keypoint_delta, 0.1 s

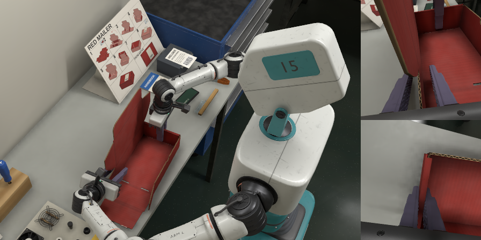R 9 1448 1086, -1 100 0, -40 0 -92, 9. L -138 1446 930, 35 50 80, 92 0 -40, 36. Base. Camera 1477, 4 78 63, 100 -6 0

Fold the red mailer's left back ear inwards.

R500501500496499492503499508 L492500481500500500500500500 B500500500
